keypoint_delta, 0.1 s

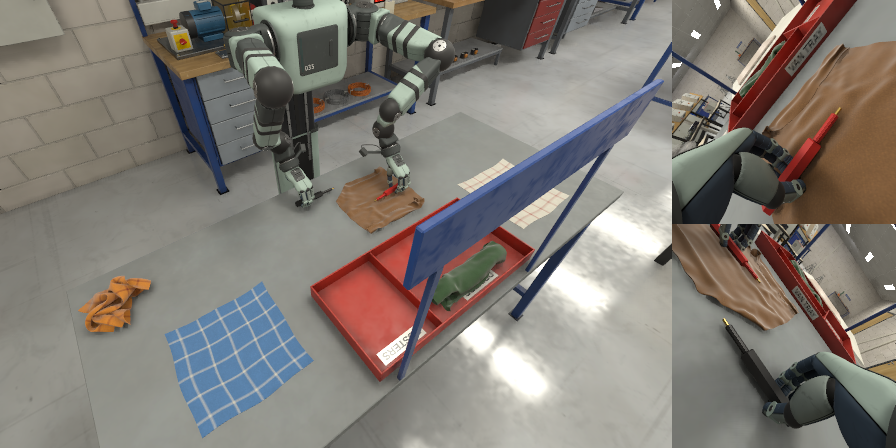R -110 756 844, -1 100 0, 65 0 -76, 18, tips 12 24 105, 18 55 106, 4 54 106, -11 56 102. L 193 756 899, -1 100 0, -60 0 80, 18, tips 12 -22 104, 17 -53 106, 4 -52 105, -11 -51 102. Base. Camera 770, -1 72 69, 100 1 0

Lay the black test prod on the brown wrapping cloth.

R500500500510500489490500512t501506498i500496499m500497499r500495500 L500500500503500497497500504t500499499i500501500m500504500r500504500 B500500500
